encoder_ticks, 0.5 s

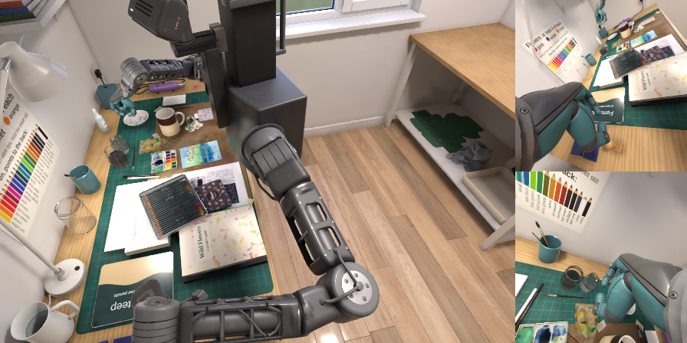R joints -7 67 20 140 47 -103 66, 400 -401 988, -1 0 -100, 82 -57 -1, 6, tips 18 32 106, 18 62 107, 6 44 74, -10 40 66. L joints -19 76 31 112 112 -83 -52, 401 403 985, -1 0 -100, -35 94 0, 6, tips 18 -32 107, 18 -63 108, 6 -44 74, -10 -40 66. Torso joints 364. Base. Camera 257 688 1678, -23 -62 -75, -92 40 -5
1966,2808,2279,3645,2582,871,2794,6,18,32,106,18,62,107,6,44,74,-10,40,66,1834,2917,2399,3326,3319,1103,1460,6,18,-32,107,18,-63,108,6,-44,74,-10,-40,66,364,0,0,2048

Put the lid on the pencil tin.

2219,2825,1939,3629,2553,920,2830,29,15,16,107,16,77,108,6,44,74,-10,40,66,1794,2860,2422,3386,3207,1169,1612,30,16,-16,107,16,-78,107,6,-44,74,-10,-40,66,363,0,0,2048
